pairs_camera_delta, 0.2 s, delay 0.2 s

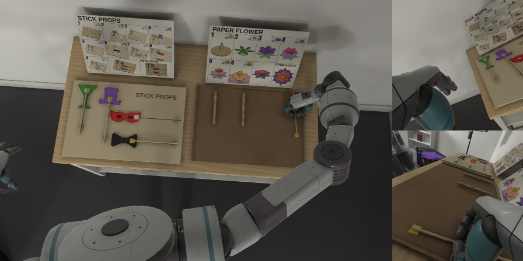R 465 -74 1566, -3 50 86, -100 -6 1, 1, tips 24 43 133, 27 74 135, 8 55 93. L -674 138 1226, -2 24 97, 13 96 -23, 119, tips 21 14 152, 30 -130 154, 6 -130 154. Base. Camera 1504, 1 -24 -97

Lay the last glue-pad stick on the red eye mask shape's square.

R: position x=-11 y=-1 z=+0 rotation rx=+0.1 ry=-0.1 rz=+0.0 grip=+1 thumb thumb_x=+0 thumb_y=+0 thumb_z=+0 index index_x=+0 index_y=+0 index_z=+0 middle middle_x=+0 middle_y=+0 middle_z=-1 | L: position x=+0 y=+0 z=+0 | base forward=+0 left=+0 turn_left=+0.0
